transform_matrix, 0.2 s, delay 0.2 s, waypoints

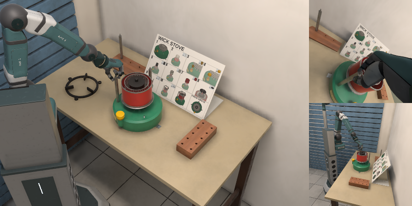R 221 -391 234, 1 -3 -100, 35 -94 4, 7, tips 16 31 123, 15 63 125, 7 44 70. Base. Camera -1178 -327 1427, 70 -13 -70, -18 -98 0
matrix: 0.936 0.352 0.009 0.221 0.352 -0.935 -0.034 -0.391 -0.004 0.035 -0.999 0.234; gripper: 0.007; thumb: 0.016 0.031 0.123; index: 0.015 0.063 0.125; middle: 0.007 0.044 0.070
base: 0.000 0.000 0.000

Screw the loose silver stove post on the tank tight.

matrix: 0.936 0.352 0.010 0.221 0.352 -0.935 -0.034 -0.391 -0.003 0.035 -0.999 0.234; thumb: 0.007 0.032 0.123; index: 0.023 0.063 0.125
